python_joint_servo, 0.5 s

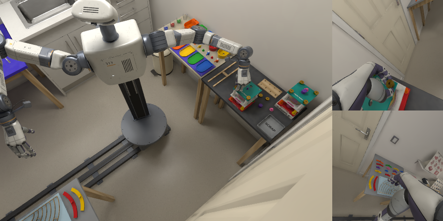R joints 41 123 -40 119 109 -46 8, 391 -487 405, 0 0 -100, 100 0 0, 96, tips 15 -12 123, 21 106 124, 4 106 125, -13 107 122, -28 104 102. L joints -43 54 56 85 93 -72 -55, 297 659 164, -1 -1 -100, -96 29 1, 17, tips 15 -30 124, 24 -65 125, 6 -59 125, -9 -40 59, -21 -40 53. Torso joints 789. Base. Camera 891 60 1276, -46 9 -88, 30 95 -6
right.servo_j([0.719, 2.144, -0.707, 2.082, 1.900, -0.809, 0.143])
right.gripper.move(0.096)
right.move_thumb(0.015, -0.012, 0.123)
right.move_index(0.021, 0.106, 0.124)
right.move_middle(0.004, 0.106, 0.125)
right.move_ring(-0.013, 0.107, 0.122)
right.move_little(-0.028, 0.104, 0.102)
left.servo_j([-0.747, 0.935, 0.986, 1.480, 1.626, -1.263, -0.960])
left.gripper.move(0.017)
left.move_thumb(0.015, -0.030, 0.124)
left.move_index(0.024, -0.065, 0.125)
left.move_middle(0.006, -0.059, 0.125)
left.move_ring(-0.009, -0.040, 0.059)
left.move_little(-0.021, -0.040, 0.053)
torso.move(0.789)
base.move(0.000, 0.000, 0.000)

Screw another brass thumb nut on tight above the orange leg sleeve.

right.servo_j([0.725, 2.148, -0.712, 2.084, 1.903, -0.808, 0.140])
left.servo_j([-0.571, 1.157, 0.736, 1.156, 1.850, -1.610, -1.661])
left.gripper.move(0.002)
left.move_thumb(0.015, -0.036, 0.122)
left.move_index(0.023, -0.059, 0.124)
left.move_middle(0.006, -0.056, 0.123)
left.move_ring(-0.010, -0.041, 0.057)
left.move_little(-0.021, -0.041, 0.052)
